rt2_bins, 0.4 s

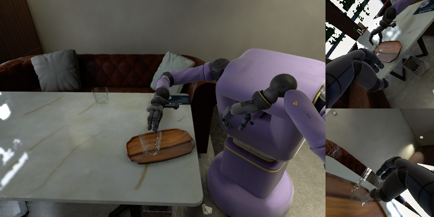R 707 -198 91, 61 38 -70, 59 37 72, 38, tips 17 14 106, 26 67 106, 7 67 106. L 545 57 159, 10 -2 -99, -56 82 -7, 28, tips 17 -18 106, 26 -62 106, 7 -62 106. Camera 1122 317 596, -57 -63 -53, -74 68 -1

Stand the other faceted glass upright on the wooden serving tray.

0 123 96 162 118 138 112 0 128 100 122 128 158 122 128 156 123 128 128 128 128 128 128 167 128 128 128 128 128 128 128 128 128
